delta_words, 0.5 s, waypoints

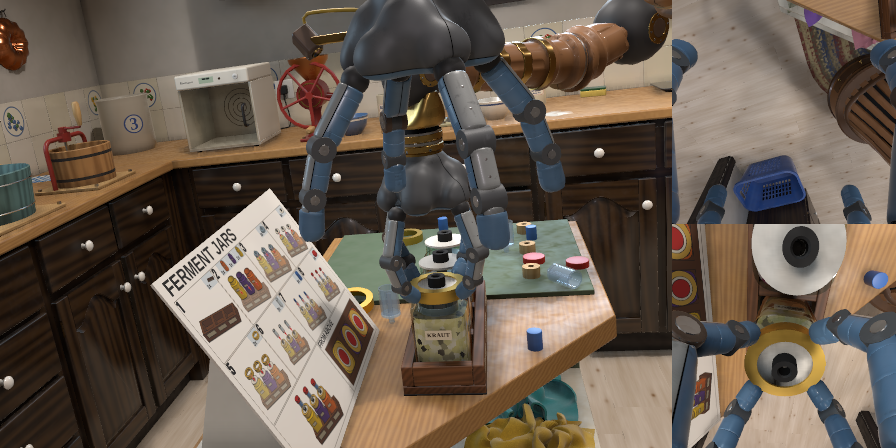R 92 344 894, 1 100 -1, 63 -1 -77, 71, tips 0 -44 178, 45 0 178, 0 47 179, -46 1 178. L 66 146 575, 0 100 0, -24 0 97, 195, tips 0 110 179, 110 0 179, 0 -110 179, -110 0 179. Base. Camera 491, -4 26 96, 99 14 0

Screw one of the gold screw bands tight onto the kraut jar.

R up 1 cw 55 close 15t500512496i484500495m500481494r517500494 L right 0 B500500500
